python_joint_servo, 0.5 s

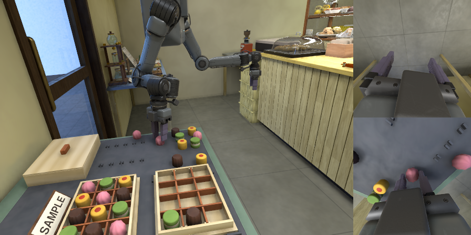R joints -31 -12 51 125 68 -101 3, 22 -507 963, -6 -11 -99, -86 50 0, 36. L joints 19 2 4 78 1 -97 -5, 541 286 939, 0 0 -100, 0 -100 0, 94. Torso joints 600. Base. Camera 231 -1260 1369, -16 91 -39, 99 14 -8
right.servo_j([-0.540, -0.206, 0.890, 2.190, 1.183, -1.766, 0.061])
right.gripper.move(0.036)
left.servo_j([0.333, 0.027, 0.070, 1.365, 0.018, -1.699, -0.093])
left.gripper.move(0.094)
torso.move(0.600)
base.move(0.000, 0.000, 0.000)

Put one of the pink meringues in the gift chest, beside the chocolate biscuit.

right.servo_j([-0.567, -0.193, 0.879, 2.212, 1.170, -1.789, 0.094])
right.gripper.move(0.030)
left.servo_j([0.331, 0.026, 0.069, 1.366, 0.019, -1.699, -0.093])
